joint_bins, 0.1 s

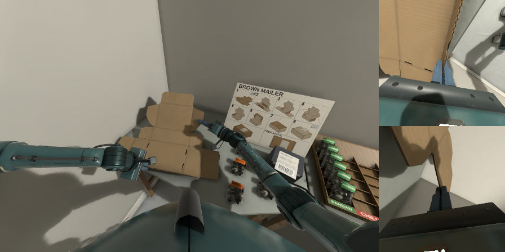R joints 30 16 -30 63 -53 34 -54, 632 -64 111, 63 78 2, -53 41 74, 2. L joints 81 56 -116 126 41 -57 -15, 397 194 50, 38 -11 -92, -90 19 -39, 3. Torso joints 428. Base. Head 0 43. Camera 111 0 562, 73 0 -68, 0 -100 0

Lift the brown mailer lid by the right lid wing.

123 129 132 136 126 137 107 0 120 132 128 132 104 127 139 0 128 128 128 128 128 128
